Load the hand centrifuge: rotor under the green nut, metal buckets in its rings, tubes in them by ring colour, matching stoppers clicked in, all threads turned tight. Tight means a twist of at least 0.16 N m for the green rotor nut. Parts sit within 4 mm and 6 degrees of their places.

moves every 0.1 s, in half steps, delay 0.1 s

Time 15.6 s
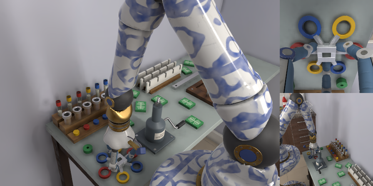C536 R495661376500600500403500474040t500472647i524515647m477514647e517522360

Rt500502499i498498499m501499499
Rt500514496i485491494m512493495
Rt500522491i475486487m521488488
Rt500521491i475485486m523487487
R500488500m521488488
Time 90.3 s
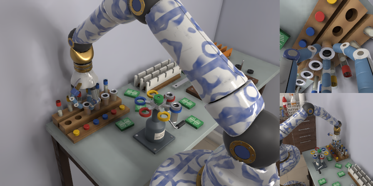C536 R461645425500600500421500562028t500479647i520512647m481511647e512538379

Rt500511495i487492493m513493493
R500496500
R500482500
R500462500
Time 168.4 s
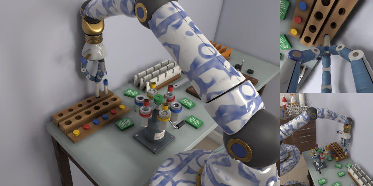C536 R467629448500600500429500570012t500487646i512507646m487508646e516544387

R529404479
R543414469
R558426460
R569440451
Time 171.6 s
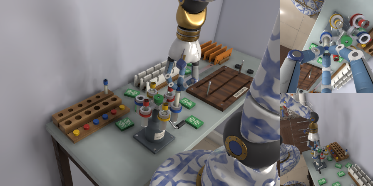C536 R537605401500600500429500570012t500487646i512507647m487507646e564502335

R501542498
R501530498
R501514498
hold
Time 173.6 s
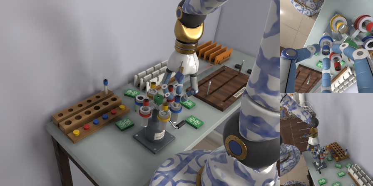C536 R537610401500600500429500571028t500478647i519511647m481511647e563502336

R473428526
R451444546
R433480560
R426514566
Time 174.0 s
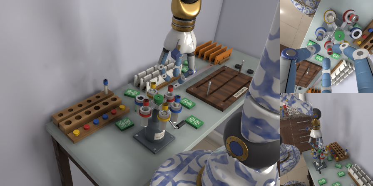C536 R532597405500600500429500570028t500478647i519511647m481511647e562503337

R426536566
R426542566
R426544566
R426546566
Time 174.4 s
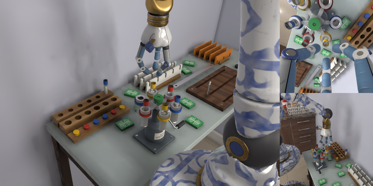C536 R517602419500600499429501570028t500478647i519511647m481511647e550506353

R426548566
R427546565
R427546565
R426546566
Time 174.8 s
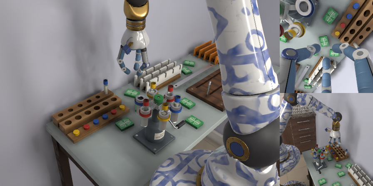C536 R501612433501600499429501570028t500478647i519511647m481511647e537515369

R426546566
R428546567
R432544562504500501500
R439540556
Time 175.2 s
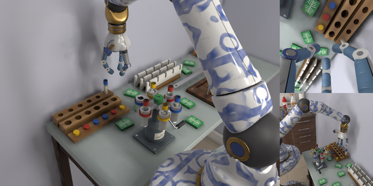C536 R486621446501600499429501570028t500478647i519511647m481511647e526530382

R455530541
R471520526
R484510515
R490506509
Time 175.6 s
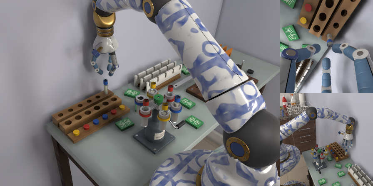C536 R476627455500600500429500570028t500478647i519511647m481511647e519543390

hold
hold
hold
R499512502
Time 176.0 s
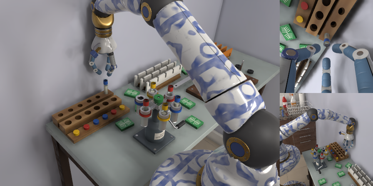C536 R475628456500600500429500570028t500478647i519511647m481511647e519545390

R499526502
R499538502
R500542500
R500536500
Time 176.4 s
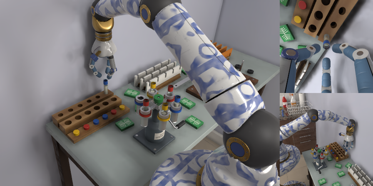C536 R474633456500600500429500570028t500478647i519511647m481511647e518547391

R501526498
hold
R500504500
hold
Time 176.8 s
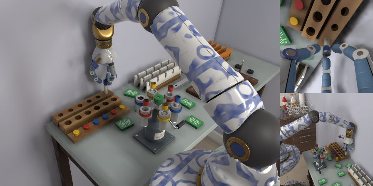C536 R474638456500600500429500570028t500478647i519511647m481511647e517549392

hold
Rt500503500i498498500m503498500
Rt500505500i496497500m505497500
Rt500505500i496497500
Rt500505500i495498500m505497500
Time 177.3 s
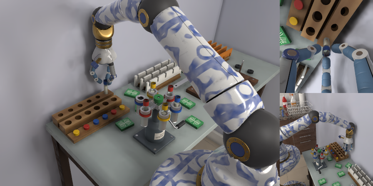C536 R474639456500600500429500570024t500480647i517510647m483510647e517549392

Rt500505500i495498500m505497500
Rt500505500i495498500m505497500
Rt500501499i499499499m502499499
Rt500504498i495496497m506497497
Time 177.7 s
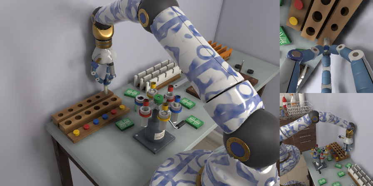C536 R474638456500600500429500570014t500485647i513508647m487507648e517549392

Rt500507496i491494494m510494494
Rt500509496i488493494m512493493
R500496500i489494494
R500480500m510494494
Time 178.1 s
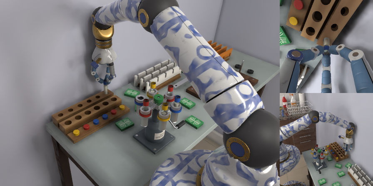C536 R474639456500600500429500570012t500486646i512507646m489507647e517549392

R500460500
R503436499
R504418495
R513406481
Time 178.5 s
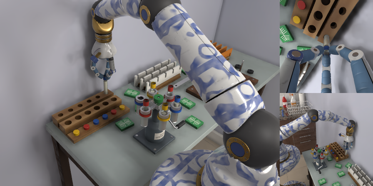C536 R474631456500600500429499570012t500486646i512507646m489506646e518546391

R523408466
R539422446
R549440431
R555454420
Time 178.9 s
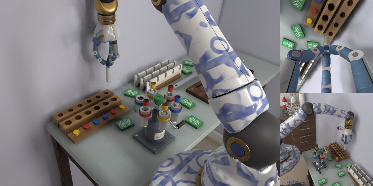C536 R479613450499600501429499570012t500486646i512507646m489506646e524532383

R557464417
R559468415
R561468416
R560468413
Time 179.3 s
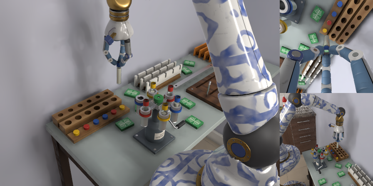C536 R493603431499600501429499570012t500486646i512507646m489506646e538513364

R559468415
R554470424
R545474436i490493494
R533482452
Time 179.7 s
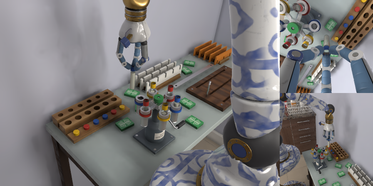C536 R504597416499600501429498570012t500486646i512507646m489506646e547506352

R522490470
R512494485
R505496493498502499500
R501498496
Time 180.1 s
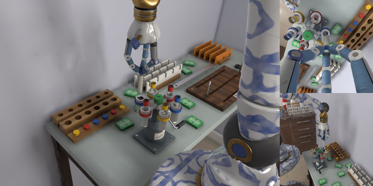C536 R509595408500600501429499570012t500486646i512507646m489506646e553504345

R501500498498500499500
hold
hold
R500512500
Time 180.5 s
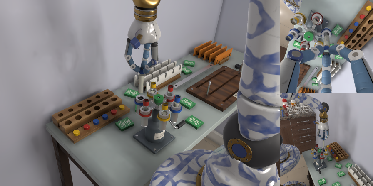C536 R509595408500600500429500571012t500486646i512507646m489506646e553504345

R501524498
R501528498
R501528498
R502534501
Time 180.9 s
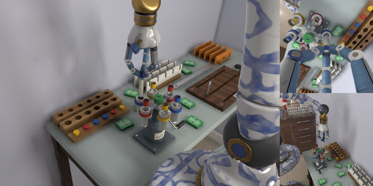C536 R509599408500600500429500571012t500486646i512507646m489506646e552504346

R502542501
R499550502
R500552500
R500544500
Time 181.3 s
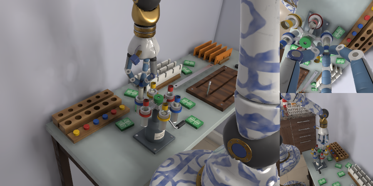C536 R510607408500600500429500571012t500486646i512507646m489506646e550505349

R500530500
R500514500
hold
hold
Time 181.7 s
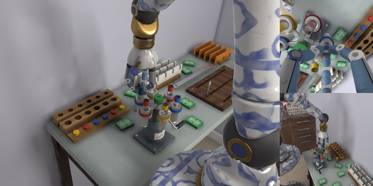C536 R509614408500600500429500571012t500486646i512507646m489506646e547506352

Rt500509495i491492494m509495495
Rt500507497i493494496m507496497
Rt500502499i497498499m502499499
Rt500499500i500501500m499500500
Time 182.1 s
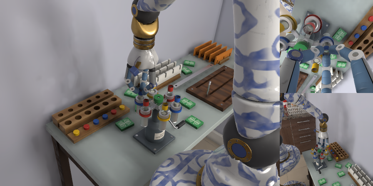C536 R509614408500600500429500571012t500486646i513507646m489506646e547506352

Rt500499500i501501500m499500500
Rt500498500i502501500m499501500
Rt500498500i502501500m498501500
Rt500494500i505503500m494503500
Rm494503500
hold
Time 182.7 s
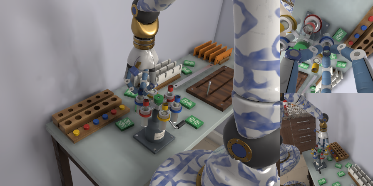C536 R509614408500600500429500571022t500480647i517509647m484509647e547506352

hold
R500496500m499501500
R500480500
R497458501
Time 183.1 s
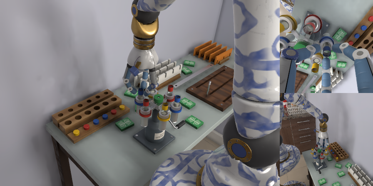C536 R509614408500600500429500571028t500478647i519511647m481511647e547506352

R489432500
R477424498
R449462494
R420512492
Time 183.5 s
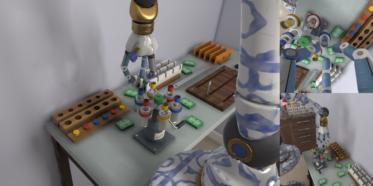C536 R506600408500600500429500571028t500478647i519511647m481511647e549505348

R411554493500500500500
R416574490
R422580490
R422582490e429536531
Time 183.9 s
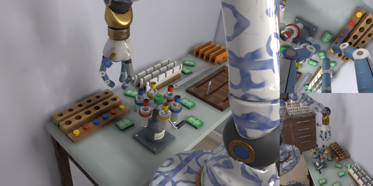C536 R490610406501600500429501571028t500478647i519511647m481511647e540509354

R422582492
R421584490
R422584490
R424582493
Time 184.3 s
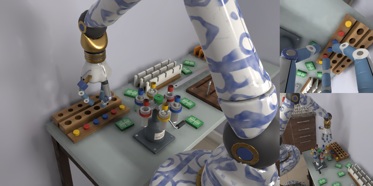C536 R474627404501600500429501571028t500478647i519511647m481511647e525518361

R428576492
R436566493
R455548494
R472530496
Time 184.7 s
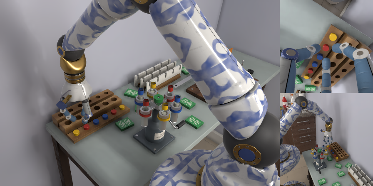C536 R459643402501600500430501571028t500478647i519511647m481511647e511530365

R484516498
R492508499
hold
R500500500
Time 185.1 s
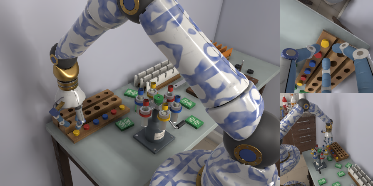C536 R455647401500600500430500571028t500478647i519511647m481511647e507534366

hold
hold
R504512501t500499500i501501500m499501500
R506524500
R504532500
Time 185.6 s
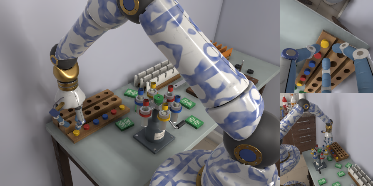C536 R455648401500600500429500571029t500478647i519511647m481511647e507534366

R503536499
R502532501
R500524500
hold
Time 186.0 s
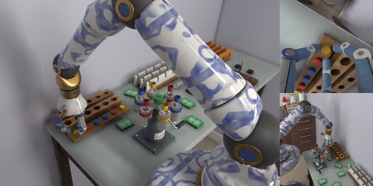C536 R456655401500600500430500571031t500477647i520512647m480512647e505537368

hold
hold
R502500501
Rt500503500i497498500m503498500
R500500500t500505500i495497500m505497500
